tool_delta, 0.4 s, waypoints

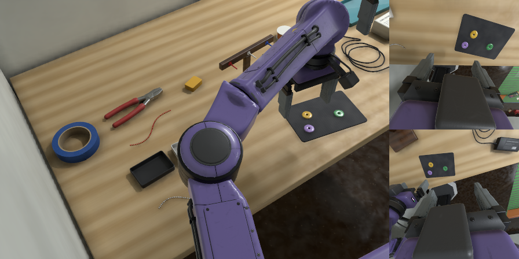R 353 495 702, 0 100 0, 91 0 42, 94. L 196 635 611, 0 100 1, 93 0 37, 94. Camera 758, -6 76 65, 100 7 0

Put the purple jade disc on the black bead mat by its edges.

done
